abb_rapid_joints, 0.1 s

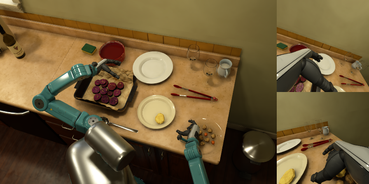R joints 104 33 -94 107 -114 30 -87, 535 56 82, -18 76 -63, 97 23 0, 50, tips 15 2 125, 15 91 126, 6 43 74. L joints 87 133 -31 131 110 -65 106, 342 433 299, 71 -47 -53, -41 -88 23, 96, tips 15 12 123, 21 -106 124, 4 -106 125. Torso joints 217. Camera 192 -435 1421, 14 52 -84, 89 -43 -12
T_ROB_R: MoveAbsJ [104.2,33.4,-93.7,106.8,-113.8,30.4,-86.9], vmax, fine, tool0;
T_ROB_R: g_MoveTo 50.3;
T_ROB_R: Set_thumb [15.2,2.1,124.6];
T_ROB_R: Set_index [15.1,91.3,125.6];
T_ROB_R: Set_middle [6.2,43.5,74.3];
T_ROB_L: MoveAbsJ [87.5,132.7,-30.7,131.0,110.1,-64.9,105.6], vmax, fine, tool0;
T_ROB_L: g_MoveTo 96.0;
T_ROB_L: Set_thumb [15.1,11.9,123.1];
T_ROB_L: Set_index [21.2,-105.6,124.3];
T_ROB_L: Set_middle [4.1,-106.2,125.3];
Set_torso [216.7];

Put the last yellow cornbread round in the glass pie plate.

T_ROB_R: MoveAbsJ [102.7,26.5,-91.2,107.4,-120.8,34.7,-79.2], vmax, fine, tool0;
T_ROB_R: g_MoveTo 50.5;
T_ROB_R: Set_thumb [15.2,1.8,124.5];
T_ROB_R: Set_index [15.1,91.5,125.6];
T_ROB_R: Set_middle [6.2,43.9,74.8];
T_ROB_L: MoveAbsJ [87.5,132.6,-30.7,131.0,110.1,-64.9,105.5], vmax, fine, tool0;
